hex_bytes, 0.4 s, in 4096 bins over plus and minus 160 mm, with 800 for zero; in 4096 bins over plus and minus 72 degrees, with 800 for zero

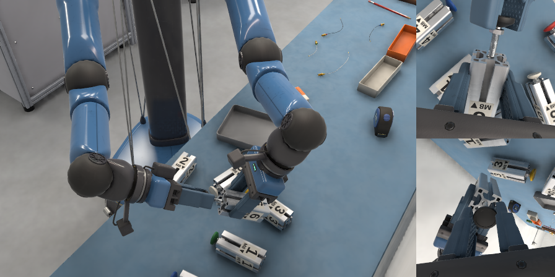R -12 706 506, 86 50 14, -43 53 74, 28. L 53 737 516, -49 87 -7, -16 0 99, 40. Camera 870, 0 73 69, 100 0 0

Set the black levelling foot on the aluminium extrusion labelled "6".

8017FB82E7FA8078BCFEB801800801800800800AF1
